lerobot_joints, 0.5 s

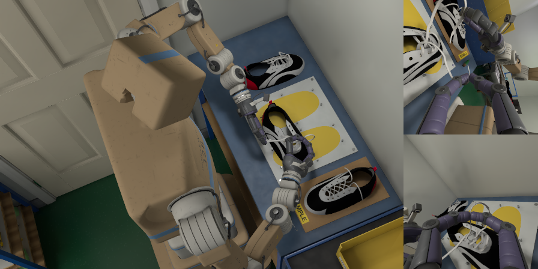R joints 6 18 -37 90 -14 1 141, 434 -23 153, 64 75 -17, 56 -61 -56, 0, tips 0 -7 131, 0 5 131. L joints 59 38 -117 95 9 19 -153, 313 32 133, 5 -93 -36, -36 -35 86, 0, tips 0 3 146, 0 -7 148. Torso joints 620. Base. Camera 51 -580 1660, 5 43 -90, 92 -37 -12
{"right_j1.pos": 5.8, "right_j2.pos": 18.3, "right_j3.pos": -37.1, "right_j4.pos": 89.8, "right_j5.pos": -14.2, "right_j6.pos": 1.3, "right_j7.pos": 140.8, "right_grip.pos": 0, "right_thumb_x.pos": 0.0, "right_thumb_y.pos": -7.3, "right_thumb_z.pos": 130.6, "right_index_x.pos": 0.0, "right_index_y.pos": 5.4, "right_index_z.pos": 131.4, "left_j1.pos": 59.0, "left_j2.pos": 38.0, "left_j3.pos": -116.7, "left_j4.pos": 94.6, "left_j5.pos": 8.5, "left_j6.pos": 18.7, "left_j7.pos": -153.1, "left_grip.pos": 0, "left_thumb_x.pos": 0.0, "left_thumb_y.pos": 2.7, "left_thumb_z.pos": 145.6, "left_index_x.pos": 0.0, "left_index_y.pos": -7.4, "left_index_z.pos": 147.6, "t1.pos": 620.0, "forward.pos": 0.0, "left.pos": 0.0, "turn_left.pos": 0.0}

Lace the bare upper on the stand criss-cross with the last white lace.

{"right_j1.pos": 5.9, "right_j2.pos": 18.3, "right_j3.pos": -37.1, "right_j4.pos": 89.7, "right_j5.pos": -14.2, "right_j6.pos": 1.4, "right_j7.pos": 140.7, "right_grip.pos": 0, "right_thumb_x.pos": 0.0, "right_thumb_y.pos": -4.1, "right_thumb_z.pos": 128.5, "right_index_x.pos": 0.0, "right_index_y.pos": 0.4, "right_index_z.pos": 128.4, "left_j1.pos": 50.7, "left_j2.pos": 28.7, "left_j3.pos": -114.1, "left_j4.pos": 88.7, "left_j5.pos": 2.6, "left_j6.pos": 5.9, "left_j7.pos": -135.6, "left_grip.pos": 0, "left_thumb_x.pos": 0.0, "left_thumb_y.pos": -18.4, "left_thumb_z.pos": 132.8, "left_index_x.pos": 0.0, "left_index_y.pos": 26.2, "left_index_z.pos": 125.9, "t1.pos": 620.1, "forward.pos": 0.1, "left.pos": 0.0, "turn_left.pos": 0.0}
